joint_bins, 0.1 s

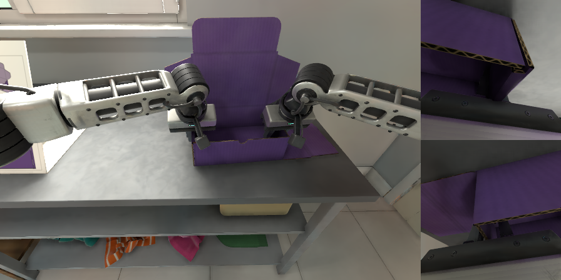R joints 77 57 -76 108 -115 80 -128, 510 -259 20, 41 -1 -91, 3 100 0, 26. L joints 89 8 -90 81 -114 81 -108, 537 -30 23, 41 -2 -91, 5 100 0, 9. Torso joints 221. Base. Head -9 40. Camera 124 -13 354, 76 -12 -64, -16 -99 0

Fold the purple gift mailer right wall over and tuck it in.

135 129 136 129 138 137 138 48 128 128 128 127 128 128 128 0 128 128 128 128 128 128
